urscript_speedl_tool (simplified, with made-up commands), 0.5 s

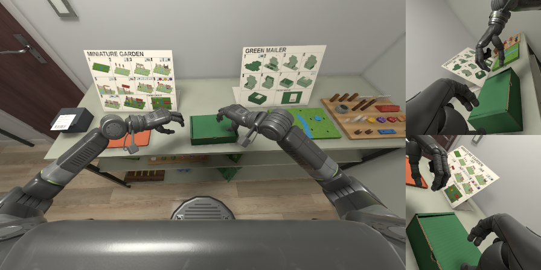R 91 453 352, -22 94 27, -60 -34 72, 36, tips 15 21 124, 24 72 125, 7 73 125, -10 40 66, -21 39 59. L -110 458 336, 45 86 25, -75 51 -43, 36, tips 15 -22 124, 24 -72 125, 6 -73 125, -10 -40 66, -21 -39 60. Base. Head 0 55. Camera 1383, 0 84 55, 100 0 0

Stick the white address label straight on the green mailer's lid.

right: speedl(in_tool([0.001, -0.001, -0.001, 0.00, 0.00, 0.00]), a=5)
right: rq_move(157)
right: set_thumb([0.000, 0.000, 0.000])
right: set_index([0.000, 0.000, 0.000])
right: set_middle([0.000, 0.000, 0.000])
right: set_ring([0.000, 0.000, 0.000])
right: set_little([0.000, 0.000, 0.000])
left: speedl(in_tool([0.072, 0.036, -0.010, 0.35, -0.10, -0.13]), a=5)
left: rq_move(159)
left: set_thumb([0.000, 0.000, 0.000])
left: set_index([0.000, 0.000, 0.000])
left: set_middle([0.000, 0.000, 0.000])
left: set_ring([0.000, 0.000, 0.000])
left: set_little([0.000, 0.000, 0.000])
set_base([0.000, 0.000, 0.000])
set_head([0.00, 0.00])
